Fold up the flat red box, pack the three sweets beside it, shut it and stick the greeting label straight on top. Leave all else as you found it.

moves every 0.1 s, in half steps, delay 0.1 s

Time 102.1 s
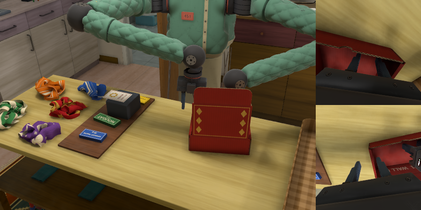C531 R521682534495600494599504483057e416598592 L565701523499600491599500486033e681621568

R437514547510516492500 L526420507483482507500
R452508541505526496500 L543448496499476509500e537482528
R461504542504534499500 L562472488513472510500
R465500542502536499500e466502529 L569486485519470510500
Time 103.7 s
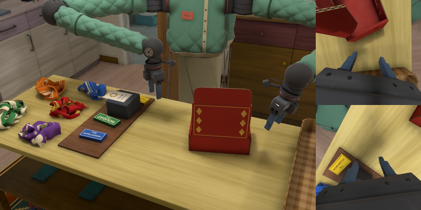C531 R487684570500600500541500409060e378602626 L596683499476596511571510570072e700617583

R463498543500538500500 L494502447516466507505e460510464
R463498543500538500500 L484504448517468506500e451514457
R465500542500538500500 L475510454520470507505
R465500542500538500500 L473510455520470507500
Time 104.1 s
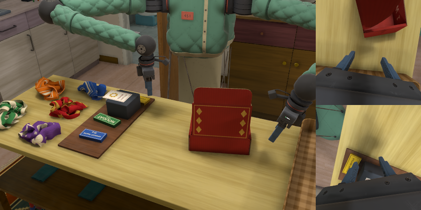C531 R479685578500600499514499401060e372603636 L594685487468593516552503585082e693619577

R463498543500538500500e477506544 L471510454522468506505
R465498542500536500500e477502544 L471510454522468506500
R465498542500538500500 L468510457520470507503
R465498542502538499500 L457512468515476505500
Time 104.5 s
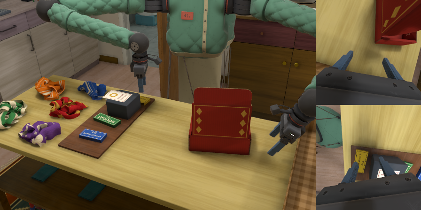C531 R472685587500600499486499401060e365604647 L588688477459588523531490595090e683622570

R463498543502538499500 L439514481512482504500
R463498543500536500500 L418518500
R465500542500536500500 L405520514
R471504535500532500500 L396520520e438514469
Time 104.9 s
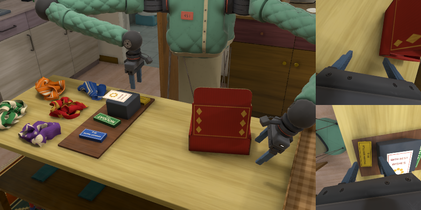C531 R465685595500600500459500409060e360606660 L573692474454585525521483596090e673626564

R479508528500524500500 L396522520
R489506515500514500500 L406520518
L424516515
L457508511
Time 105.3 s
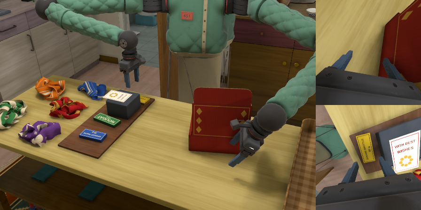C531 R461686600501600500446500416060e357608669 L553696478454586524521484596090e663628559

R503496503
hold
hold
hold
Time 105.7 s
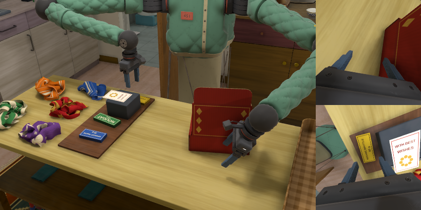C531 R461686600500600500446500416060e357608669 L549697479454586524521484596090e660629557

hold
R503498501
R504498500e505496485 L504498500
Re505492485
hold
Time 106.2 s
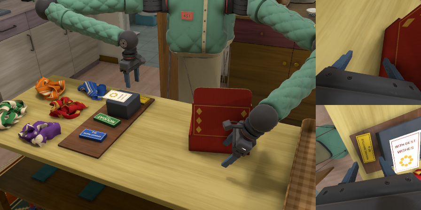C531 R461686600501600500446500416060e357608668 L549697479454586524521484596090e660629557

hold
hold
R514520497501500502500
R525546492
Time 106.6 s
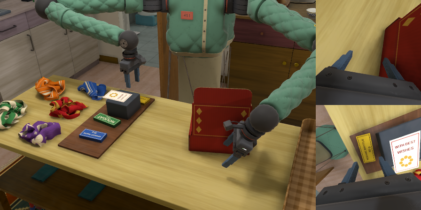C531 R461686600501600500446500416060e357607668 L549697479454586524521484596090e660629557

R523570493
R512580497
R503570503e511528474
R500550504e510522481
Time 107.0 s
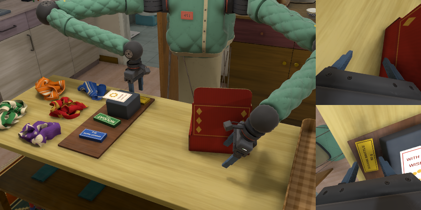C531 R465700598500600500446500416060e360613660 L549698478454586524521484596090e660629557

R501522502e506510487
R501506502e506506489
Re505506491
R501496502500500500497
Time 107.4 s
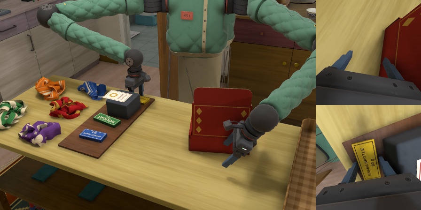C531 R465707599500600500446500416060e360615659 L549697479454586524521484596090e660629557

R501496502500500500496
hold
R503498501500500500497
hold
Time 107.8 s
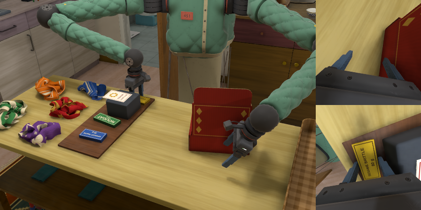C531 R465707599500600500446500416056e360616659 L549697479454586524521484596090e660629557

R501498502500500500497
hold
hold
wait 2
R501472502
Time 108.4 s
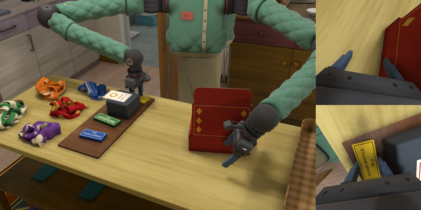C531 R465707599500600500446500416052e360616659 L549697479454586524521484596090e660629557

R501444502
R503418501e498466505 Le485508495
R506406498e500458500
R519416482500496500500
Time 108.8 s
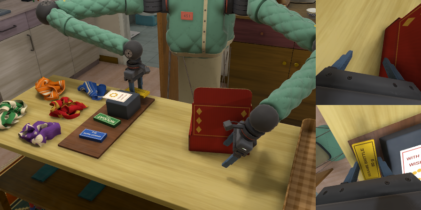C531 R465695599500600500446500416052e360612661 L549697479454586524521484596090e660629557

R535440463500494500500
R552470441500492500500
R564490427500490500500
R570498421500488500500e562490385
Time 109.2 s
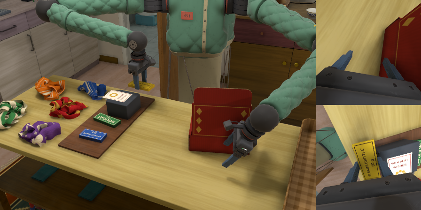C531 R473685589500600500450500413052e363605652 L549697478454586524521484596090e660629557

R570498422500488500500
R570496422498488501500
R567496426498490501500
R568496421497490499500
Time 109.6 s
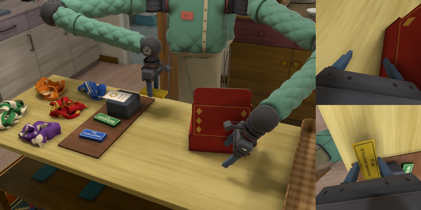C531 R487685571500600500458500409052e376604630 L549698478454586524521484596090e660629557

R568498421499488498500e574504415
R566498422500488500500e572500422
R568496421498488501500 Le482506492
R569498425498488501500
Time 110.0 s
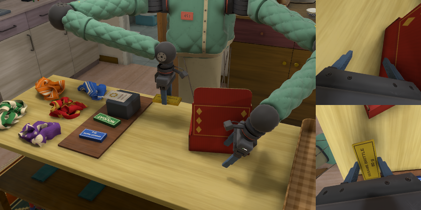C531 R502685554500600501466500406052e390603612 L550698478454586524521484596090e660629558

R572494426497488499500
R577500444499490498500
R586500457499490498500
R595500469498488501500
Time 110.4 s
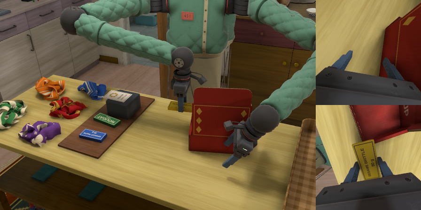C531 R518685539500600501474501403052e406604598 L550698478454585524521484596090e661628557

R597500474498488501500
R598502470499490498500
R586504461499492498500e589516454
R570508444 Le483514496
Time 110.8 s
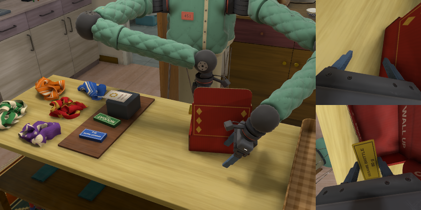C531 R539686532500600501481501402052e424606586 L550697478454585524521484596090e660628557

R548516431498498501500
R527544444
R515562462
R503580486e527554491
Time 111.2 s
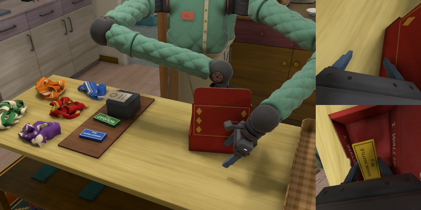C531 R549692519499600501483500401052e439610580 L550697478454585524521484596090e660629557

R497580497e521550494
R497560503
R499540503
R501514502
